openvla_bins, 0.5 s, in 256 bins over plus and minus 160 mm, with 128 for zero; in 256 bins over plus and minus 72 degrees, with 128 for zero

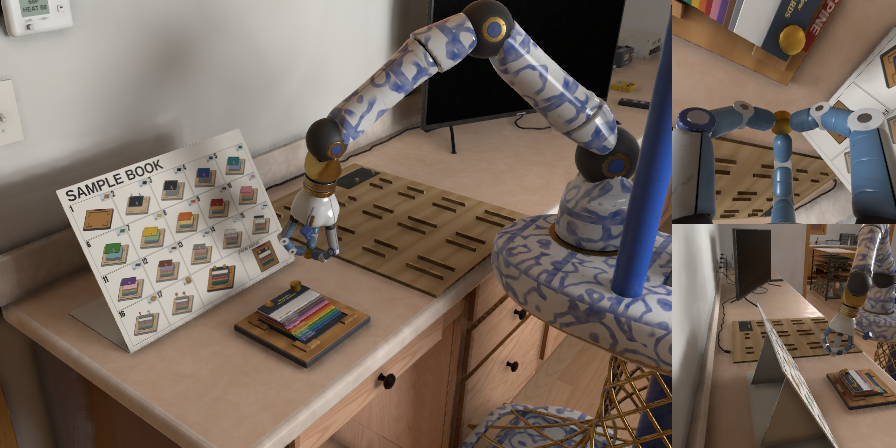R -54 56 1321, -16 80 58, -76 -47 45, 16, tips 0 -18 132, 13 7 132, -14 7 132. Base. Camera 1492, 1 -89 -45

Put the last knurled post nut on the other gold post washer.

84 168 64 128 128 128 3 128 128 128 128 128 128 128 128 128 128 128 128
